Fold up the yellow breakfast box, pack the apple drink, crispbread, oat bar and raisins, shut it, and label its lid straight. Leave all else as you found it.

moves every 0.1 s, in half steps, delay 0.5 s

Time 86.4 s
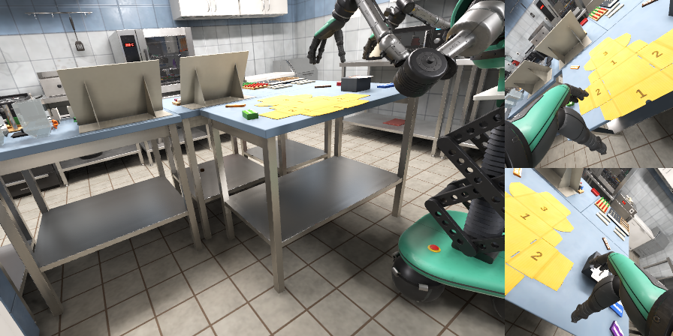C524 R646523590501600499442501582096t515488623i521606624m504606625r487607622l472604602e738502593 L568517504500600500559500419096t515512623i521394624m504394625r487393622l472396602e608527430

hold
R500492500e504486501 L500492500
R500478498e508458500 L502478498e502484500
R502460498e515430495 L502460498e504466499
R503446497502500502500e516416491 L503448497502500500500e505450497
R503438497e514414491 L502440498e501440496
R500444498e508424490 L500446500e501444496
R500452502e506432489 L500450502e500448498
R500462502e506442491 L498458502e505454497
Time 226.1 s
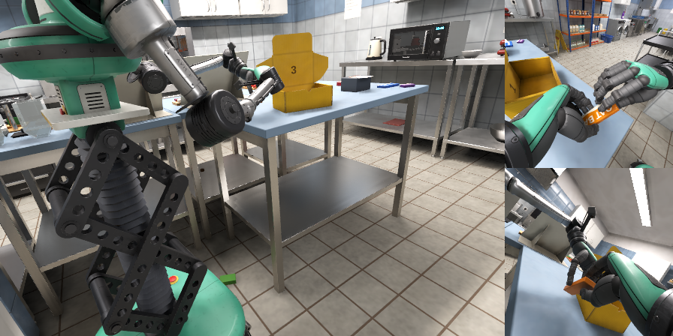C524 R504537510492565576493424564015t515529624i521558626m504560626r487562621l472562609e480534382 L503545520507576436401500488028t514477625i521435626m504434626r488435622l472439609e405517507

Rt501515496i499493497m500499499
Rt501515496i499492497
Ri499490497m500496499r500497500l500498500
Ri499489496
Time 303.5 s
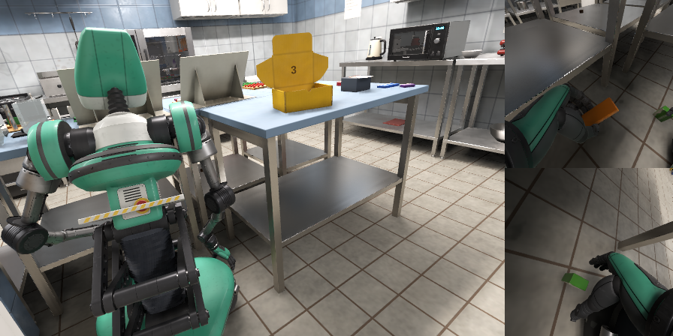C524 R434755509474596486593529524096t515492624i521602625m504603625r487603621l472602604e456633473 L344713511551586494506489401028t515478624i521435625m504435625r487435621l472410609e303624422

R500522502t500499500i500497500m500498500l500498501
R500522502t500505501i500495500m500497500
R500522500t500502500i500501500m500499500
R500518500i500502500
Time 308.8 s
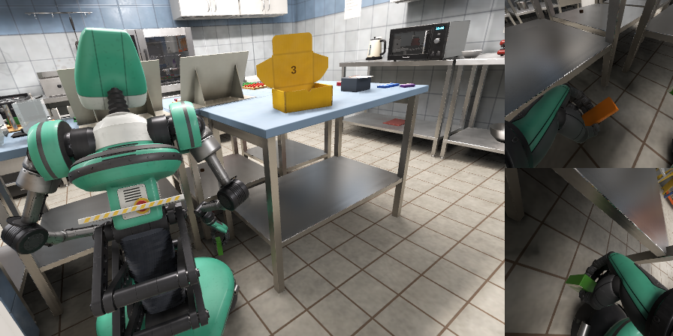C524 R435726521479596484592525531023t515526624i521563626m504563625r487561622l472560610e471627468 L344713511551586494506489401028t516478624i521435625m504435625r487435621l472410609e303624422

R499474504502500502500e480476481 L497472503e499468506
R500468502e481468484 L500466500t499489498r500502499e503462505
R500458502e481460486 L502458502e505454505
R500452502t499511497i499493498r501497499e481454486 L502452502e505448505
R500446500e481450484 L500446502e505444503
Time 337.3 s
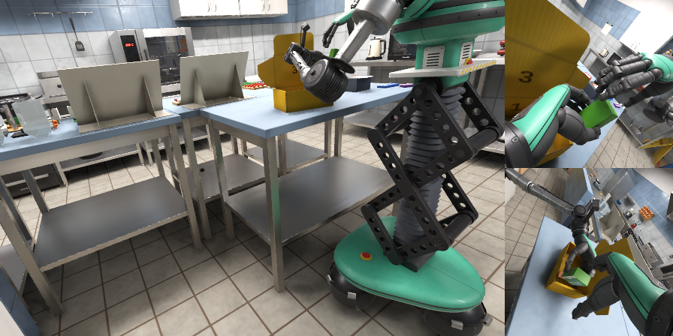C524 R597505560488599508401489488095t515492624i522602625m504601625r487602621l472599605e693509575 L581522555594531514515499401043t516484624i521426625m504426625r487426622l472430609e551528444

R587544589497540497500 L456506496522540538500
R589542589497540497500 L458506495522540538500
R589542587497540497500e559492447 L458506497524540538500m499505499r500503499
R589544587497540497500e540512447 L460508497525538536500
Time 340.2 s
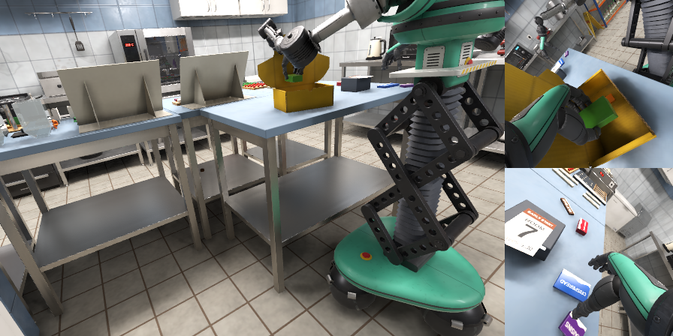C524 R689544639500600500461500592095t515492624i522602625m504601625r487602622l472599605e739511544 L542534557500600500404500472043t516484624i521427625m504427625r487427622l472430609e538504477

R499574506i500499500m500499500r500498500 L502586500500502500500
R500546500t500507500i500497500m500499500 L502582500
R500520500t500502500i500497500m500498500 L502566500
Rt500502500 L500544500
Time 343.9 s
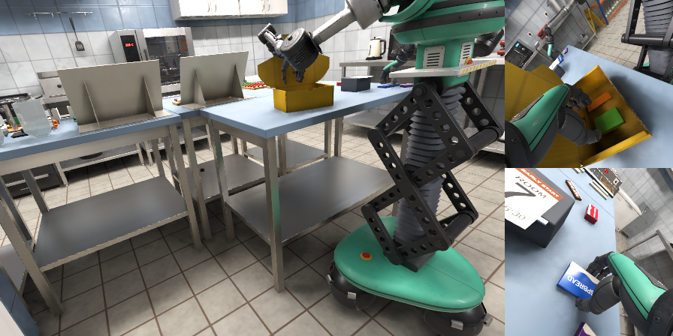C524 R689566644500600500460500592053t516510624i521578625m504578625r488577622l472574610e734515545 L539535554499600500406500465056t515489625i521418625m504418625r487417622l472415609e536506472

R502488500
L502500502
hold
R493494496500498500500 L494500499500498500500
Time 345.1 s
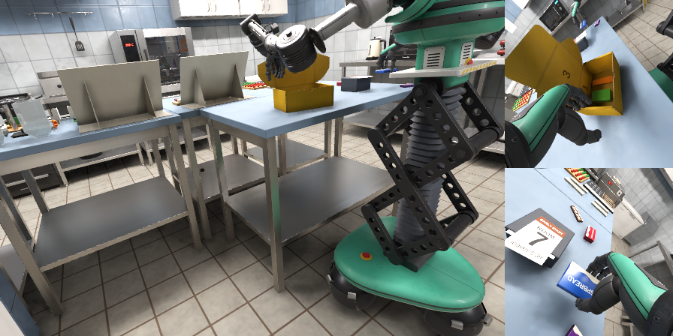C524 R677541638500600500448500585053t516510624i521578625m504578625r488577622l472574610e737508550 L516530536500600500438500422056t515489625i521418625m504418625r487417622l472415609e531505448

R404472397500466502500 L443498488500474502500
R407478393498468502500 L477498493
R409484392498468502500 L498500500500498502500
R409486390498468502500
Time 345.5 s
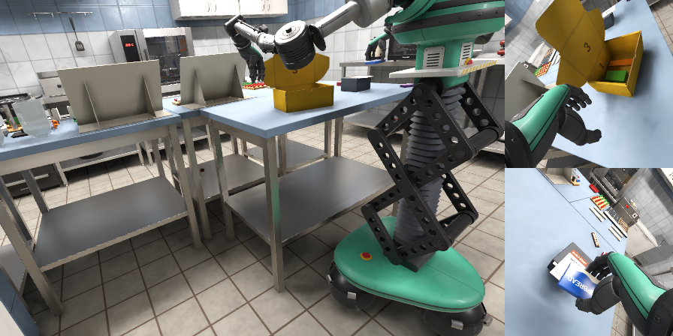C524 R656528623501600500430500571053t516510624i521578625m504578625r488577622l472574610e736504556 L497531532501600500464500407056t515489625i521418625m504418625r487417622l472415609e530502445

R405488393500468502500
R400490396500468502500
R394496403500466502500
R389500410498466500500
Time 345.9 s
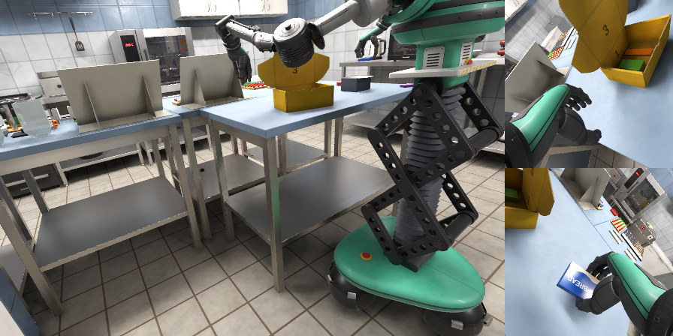C524 R637523602501600500416500554053t516510624i521578625m504578625r488577622l472574610e731503561 L489531531500600500475500403056t515489625i521418625m504418625r487417622l472415609e530501445

R382506421498466500500
R376512430500466502500
R371518443500466502500
R367524452500466502500
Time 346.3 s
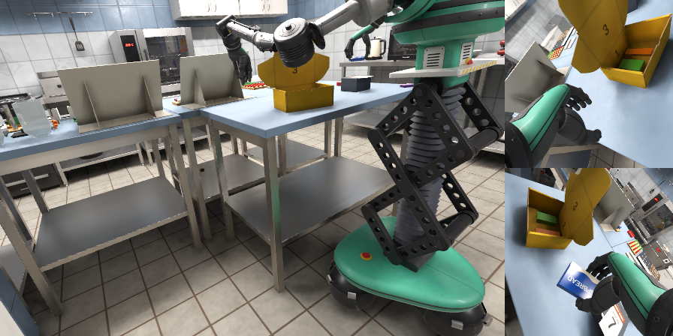C524 R617521582500600500406500533053t516510624i521578625m504578625r488577622l472574610e716509568 L489531531500600500475500403056t515489625i521418625m504418625r487417622l472415609e530501445

R364528466500468502500
R363534472498468502500
R363534478498468502500
R363538480499470504500
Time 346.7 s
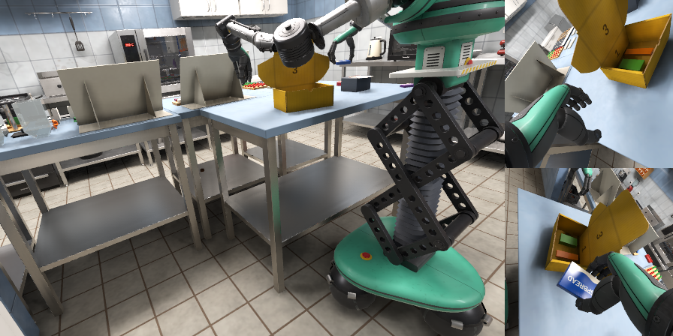C524 R593524567501600500400501510053t516510624i521578625m504578625r488577622l472574610e691515571 L489531531500600500475500403056t515489625i521418625m504418625r487417622l472415609e530501445

R370552484499472504500
R387570485499476504500
R428602492500484502500
R469622499
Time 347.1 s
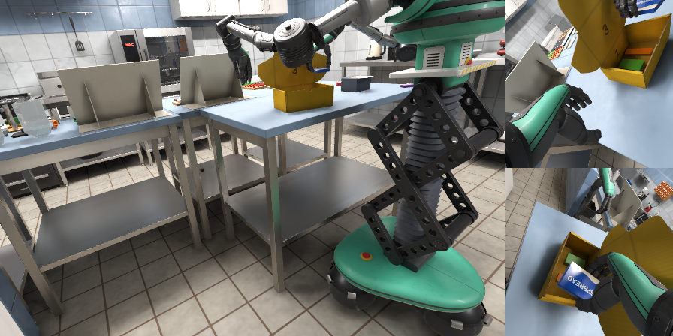C524 R566530560502600500401502487053t516510624i521578625m504578625r488577622l472574610e666514569 L489531531500600500475500403056t515489625i521418625m504418625r487417622l472415609e530501445

R495604505
R503566505
R502528502
hold
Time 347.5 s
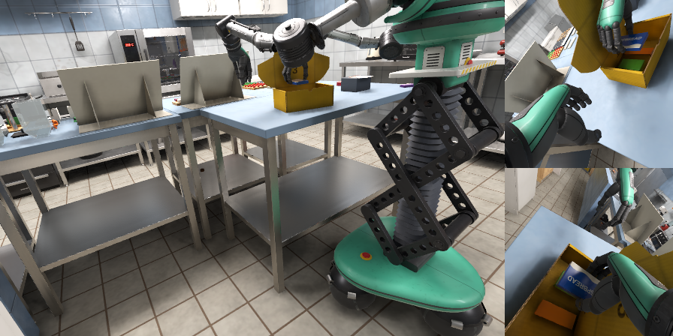C524 R543543557502600500405501470053t516510624i521578625m504578625r488577622l472574610e647510561 L489531531500600500475500403056t515489625i521418625m504418625r487417622l472415609e530501445

hold
R502504502
hold
hold
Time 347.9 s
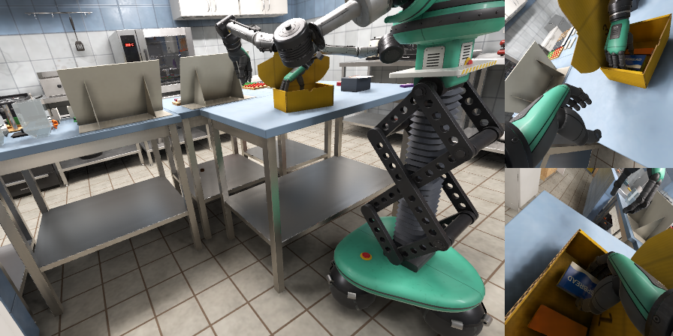C524 R543558557501600500405501470053t516510624i521578625m504578625r488577622l472574610e648514558 L490531531500600500475500403056t515489625i521418625m504418625r487417622l472415609e530501445

R502502500500500500500t499509500i500495500r499498500
Rt500503500i500498500m500499500r500499500
Rt500499500i500501500m500501500r500501500l500501500
Rt500499500m500502500r501502500l500502500
Rt500499500i500502500m500502500r500502500l500503500
Rt500498500i500502500m500503500r500503500l500503500
Rt500495500i500508500m500507500r500507500l500507500
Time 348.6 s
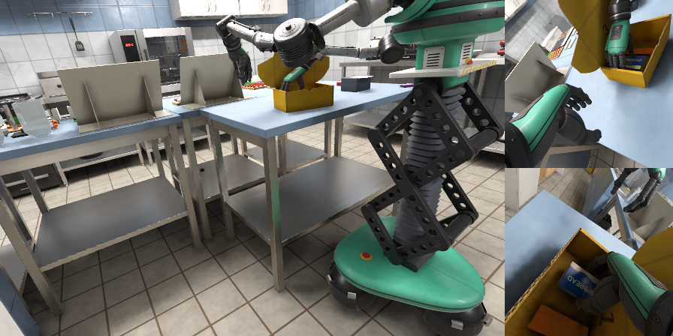C524 R543558557500600500405500470054t516509625i521578625m504578625r487577622l472574610e648515558 L489531531500600500475500403056t515489625i521418625m504418625r487417622l472415609e530501445

Rt500491500i500513500m500512500r500514500l500516498
Rt500494500m500511500l500515498
Rm500508500
Rm500505500l500503499
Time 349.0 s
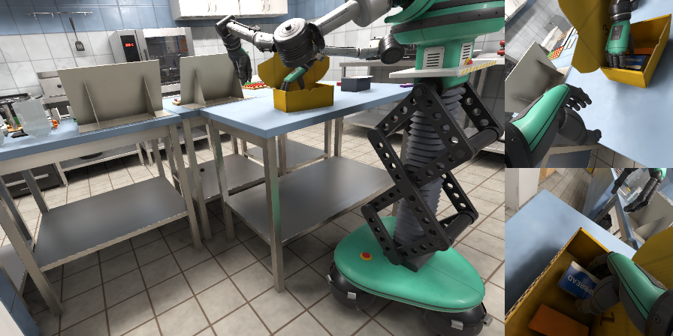C524 R543558557500600500405500470058t516507624i521580625m504580625r488580622l472577610e648515558 L489531531500600500475500403056t515489625i521418625m504418625r487417622l472415609e530501445

hold
R500498500t499501500m500502499
R500496500
R500484500
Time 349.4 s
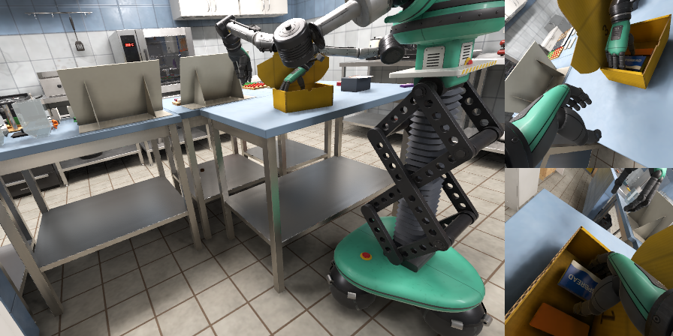C524 R543558558500600500405500470078t516500625i521593625m504592626r488593622l472594608e648515558 L489531531500600500475500403056t515489625i521418625m504418625r487417622l472415609e530501445

R500438500
R504392501
R532380503500508500500m500499500
R568404509500520500500
R607444515500532500500
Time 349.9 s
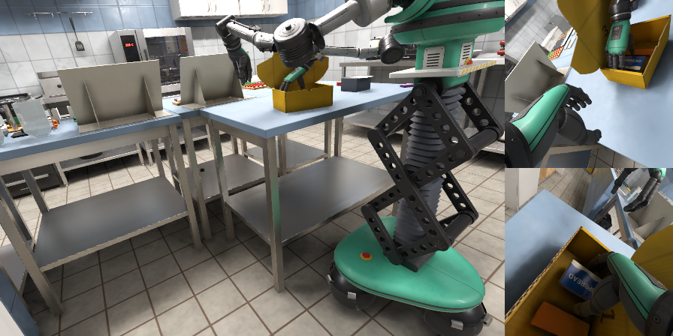C524 R543557558500600500405500470079t515500624i521593625m504595625r488594622l472595607e648515558 L489531531500600500475500403056t515489625i521418625m504418625r487417622l472415609e530501445

R631476517500538500500
R646498518498540498500
R647502520498540498500
R646504526498542498500
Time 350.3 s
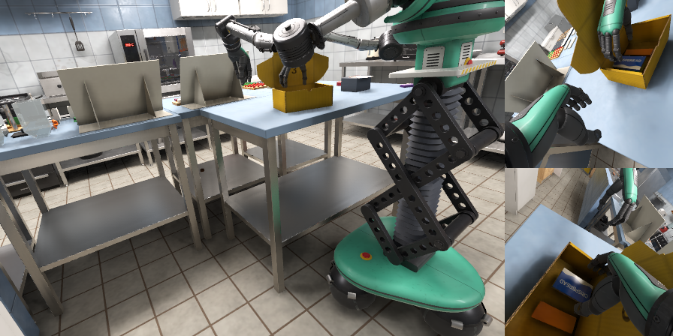C524 R548537558500600500403500475079t515500624i521593625m504594625r488594622l472595607e652512564 L489531531500600500475500403056t515489625i521418625m504418625r487417622l472415609e530501445

R643504531500542498500
R638508543500542498500
R634510554498542498500
R626514569498542498500
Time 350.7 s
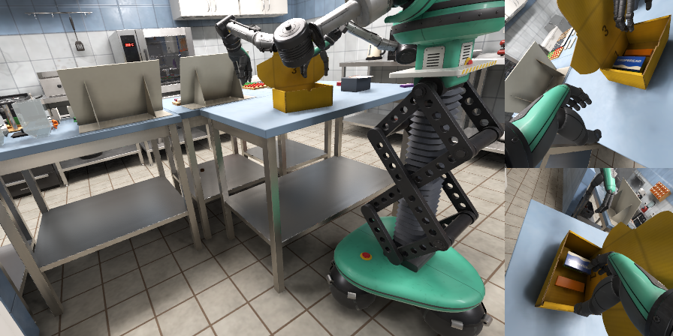C524 R575534562499600500400499502078t515500624i521593625m504594625r488594622l472595607e677519568 L490531531500600500475500403056t515489625i521418625m504418625r487417622l472415609e530501445

R622514578498542498500
R622516580500542498500
R619514573500540498500
R600510557500532498500
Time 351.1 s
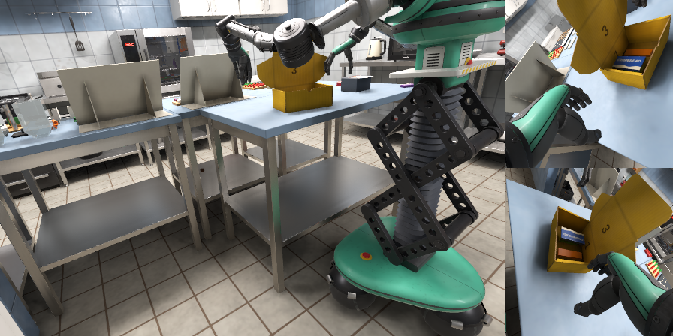C524 R603535570499600500405499531078t515500624i521593625m504594625r488594622l472595607e706518566 L489531531500600500475500403056t515489625i521418625m504418625r487417622l472415609e530501445

R578506544500526498500
R562504534500520498500
R560502534500520498500e536478465
R580504544500526500500e532546427
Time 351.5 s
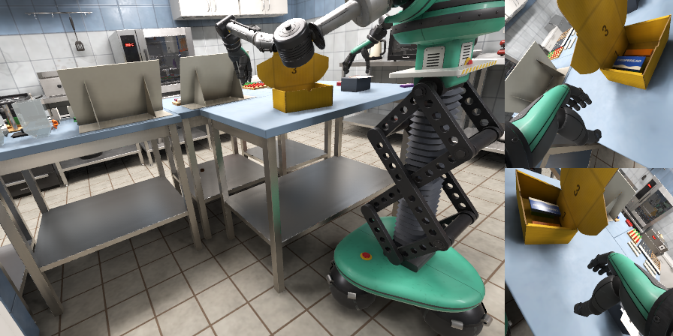C524 R627538585499600500418499557078t515500624i521593625m504594625r488594622l472595607e731504560 L489531531500600500475500403056t515489625i521418625m504418625r487417622l472415609e530501445

R612508559500536500500e532576401
R632510568500542498500e526564399
R634508568500542498500e517544416
R630508570500542498500e509532432
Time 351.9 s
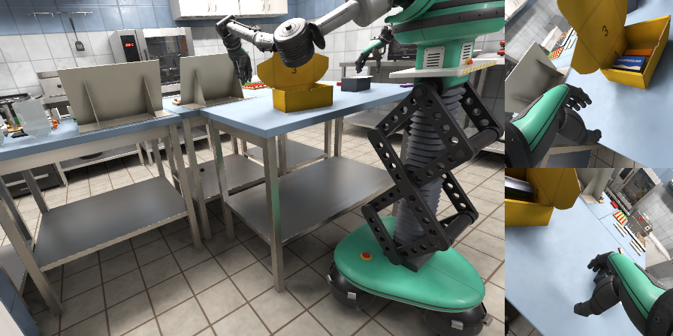C524 R641539593500600500428500569078t515500624i521593625m504594625r488594622l472595607e742490556 L489531531500600500475500403056t515489625i521418625m504418625r487417622l472415609e530501445

R628510569500542498500e505524450
R628508569500542498500e502516464
R628510569500542498500e499512477
R628508569500542498500e498508489
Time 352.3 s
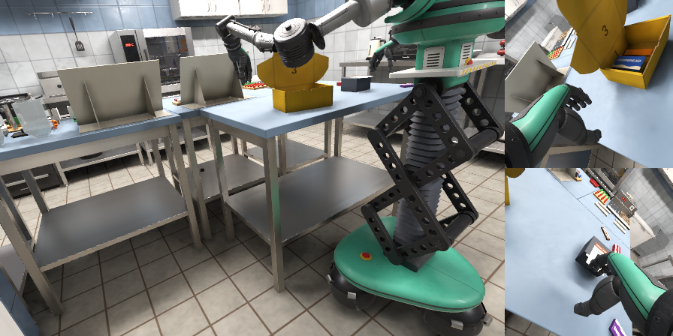C524 R665540605499600500448500586078t515500624i521593625m504594625r488594622l472595607e747503537 L490530531500600500475500403056t515489625i521418625m504418625r487417622l472415609e530501445

R619508563500538500500e496506501
R579506542500526500500e498504502
L500498500
hold
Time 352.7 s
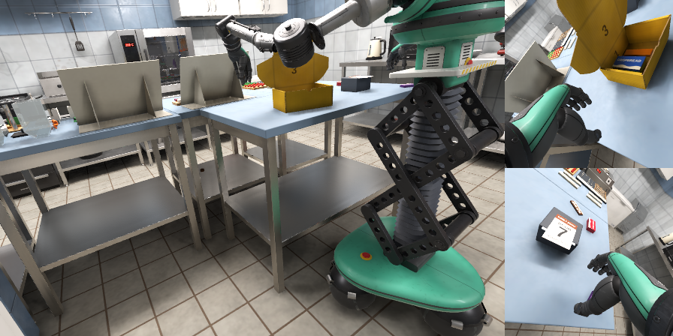C524 R691542619500600500475500597078t515500624i521593625m504594625r488594622l472595607e748507528 L489531531500600500475500403056t515489625i521418625m504418625r487417622l472415609e530501445

hold
R498498500
hold
R500506502t500502500i500497500m500497500r500498500
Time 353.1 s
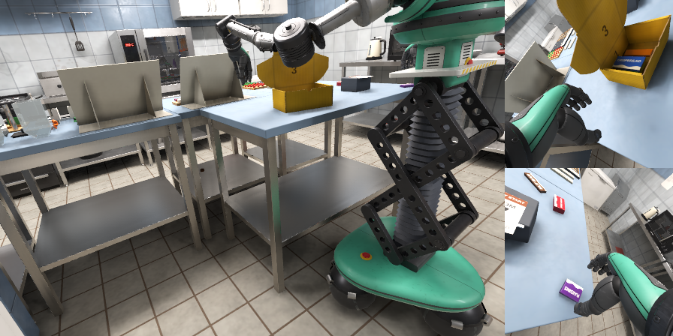C524 R708544627499600499493501600078t515500624i521593625m504594625r488594622l472595607e748507528 L490531531500600500475500403056t515489625i521418625m504418625r487417622l472415609e530501445

R502536502t500508500i500494500m500491500r500493500l500495502
R502572502t500510500m500494500r500491500l500491502
R504594501t500504500i500494500m500495500r500496500l500493502
R503592503t500503500i500495500m500496500r500497500l500496500
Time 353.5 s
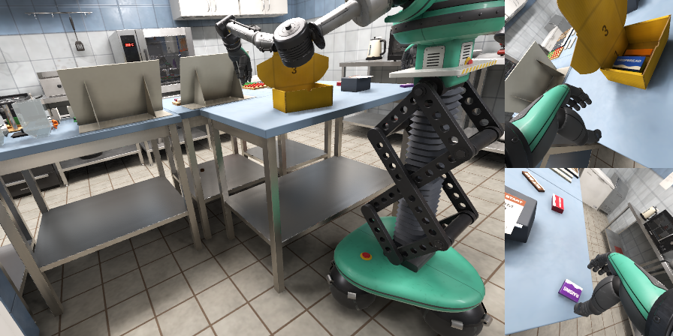C524 R707543627500600500493500600078t515500624i521593625m504594625r488594622l472595607e747507528 L489531531500600500475500403056t515489625i521418625m504418625r487417622l472415609e530501445

R504570501t500503500i500497500m500498500
R502546500t500501500m500499500
R500520500502502500500t500502500i500498500m500499500
Rt501500500i501500500e502498500
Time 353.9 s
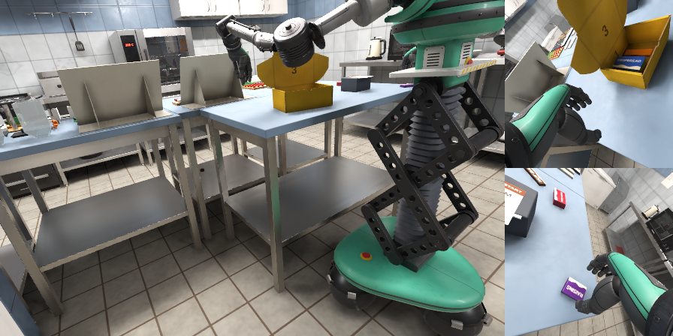C524 R708555627500600499493501600063t515509624i521587625m504587625r488586622l472586609e746510527 L489531531500600500475500403056t515489625i521418625m504418625r487417622l472415609e530501445

Rt501500500
R500500500t500499500
hold
Rt500505500i500495500m500495500r500495500l500494500
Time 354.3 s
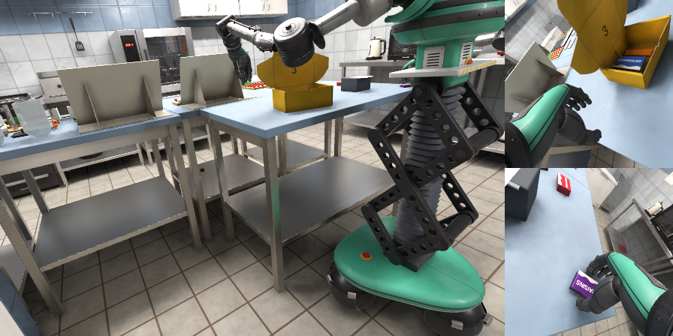C524 R708566628500600500493500600059t515510625i521583625m504584625r488585622l472585609e745512526 L490531531500600500475500403056t515489625i521418625m504418625r487417622l472415609e530501445

Rt500505500
Ri500495500m500495500r500495500l500495500
Rt500504500i500495500m500495500r500495500l500495500
Rt500504500i500495500m500495500r500495500l500494500
Rt500504500i500495500m500496500r500494500l500495500
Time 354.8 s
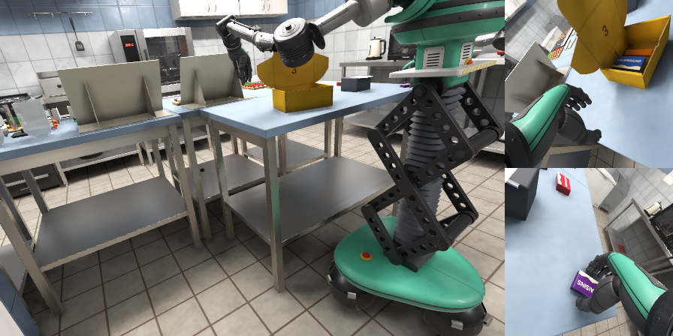C524 R708566628500600500494500600058t515510625i521583625m504583625r488584622l472585609e745512526 L490531531500600500475500403056t515489625i521418625m504418625r487417622l472415609e530501445

Rt500504500i500495500m500496500r500494500l500494500
Rt500505500i500495500m500496500r500494499l501495500
Rt499500500i500495500m500496500r500494499l501495500
Ri500501500m500496500r500499500l500495500
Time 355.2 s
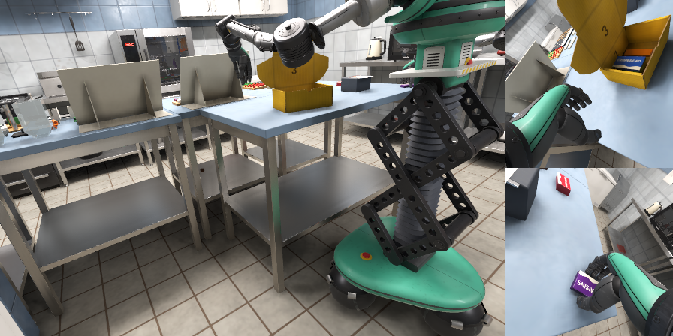C524 R708566628500600500494500600046t515515625i521576625m504576625r488577622l472577609e745512526 L489531531500600500475500403056t515489625i521418625m504418625r487417622l472415609e530501445

Rt500505499i500499500m500501500l500499500
Rt500511498i499497499m500501500r500499500
Rt501515498i499494499m500499500
Ri500493498m500497499r500497499
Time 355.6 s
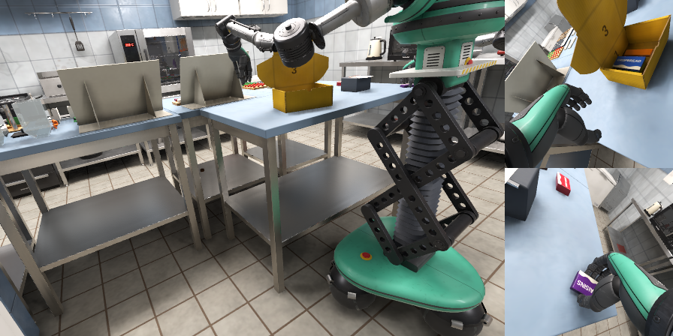C524 R708566628500600500494500600039t515517625i521571625m504572625r488571622l472570609e745512527 L489531531500600500475500403056t515489625i521418625m504418625r487417622l472415609e530501445

R500492500i500492498m500496499l500499500
R500478500t500512498
R500450500
R498418498i500493499
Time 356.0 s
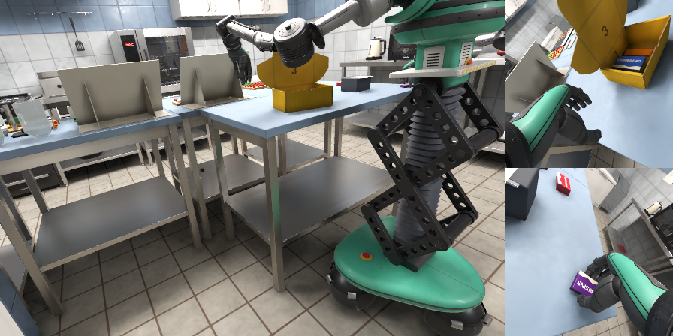C524 R708566628500600500494500600038t515518624i521571625m504572625r487571622l473568609e745512526 L489531531500600500475500403056t515489625i521418625m504418625r487417622l472415609e530501445

R498418498
R500452498
hold
hold
